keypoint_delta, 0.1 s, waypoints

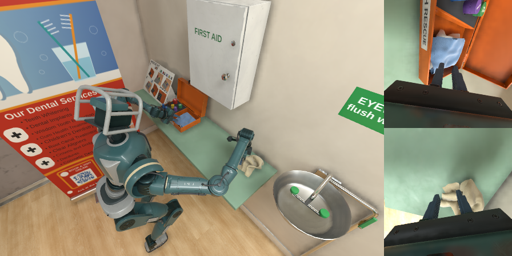R 254 860 625, 0 100 0, 35 0 94, 39. L -142 847 1003, 61 66 45, 53 -76 39, 20. Base. Camera 935, -3 69 73, 100 4 0

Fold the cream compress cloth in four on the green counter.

R499500500502500500501499501 L484471488495509497493506495 B500500500
